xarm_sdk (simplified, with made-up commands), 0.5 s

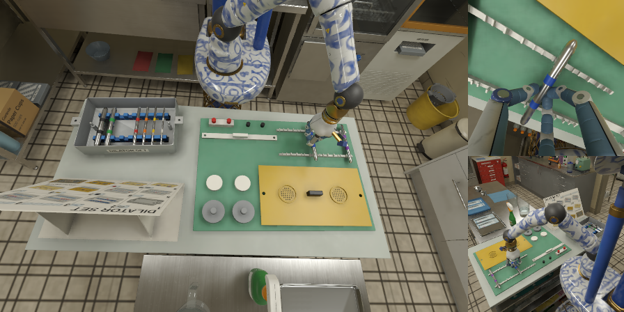R 406 351 46, 0 0 -100, 2 -100 0, 8, tips 0 -21 146, 8 5 143, -4 5 145. Base. Camera 811 1 732, -42 7 -91, -2 100 8
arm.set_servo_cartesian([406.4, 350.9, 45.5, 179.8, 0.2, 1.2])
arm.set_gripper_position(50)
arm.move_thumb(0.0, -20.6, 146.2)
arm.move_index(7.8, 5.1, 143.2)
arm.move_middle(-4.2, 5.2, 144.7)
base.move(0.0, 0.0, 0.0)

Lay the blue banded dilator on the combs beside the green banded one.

arm.set_servo_cartesian([410.0, 266.6, 100.8, 178.7, 0.0, 1.7])
arm.set_gripper_position(0)
arm.move_thumb(0.0, -6.8, 139.4)
arm.move_index(-0.7, -1.1, 138.0)
arm.move_middle(6.3, -6.3, 136.2)
base.move(0.1, 0.1, 0.0)
